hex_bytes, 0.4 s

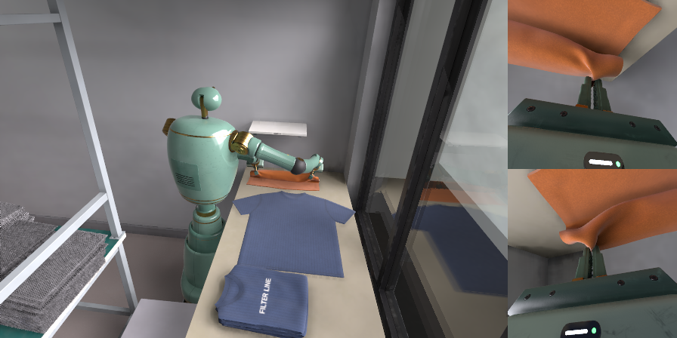R 408 982 1805, 9 75 66, -99 -1 16, 4. L 24 981 1866, 10 74 66, -99 0 15, 6. Base. Camera 1877, 0 47 88, 100 -1 0

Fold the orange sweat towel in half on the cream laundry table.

800800800800800800FFF800800800800800800EE9804801800
